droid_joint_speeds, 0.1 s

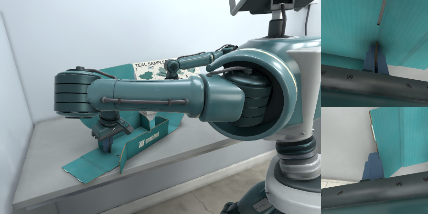R joints 90 47 -94 97 91 -83 56, 481 -213 59, 0 5 -100, 9 99 5, 0. L joints 98 38 -115 98 78 -58 57, 539 173 20, 32 -5 -94, 13 99 0, 2. Torso joints 364. Base. Camera -53 646 421, 54 -77 -33, -83 -56 -7

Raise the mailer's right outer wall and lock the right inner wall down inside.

[-0.33, 0.13, -0.03, -0.06, -0.13, 0.37, -0.19, 1.00, -0.01, 0.00, 0.00, 0.00, -0.01, 0.01, 0.00, 1.00, 0.004, 0.000, 0.000, 0.00]
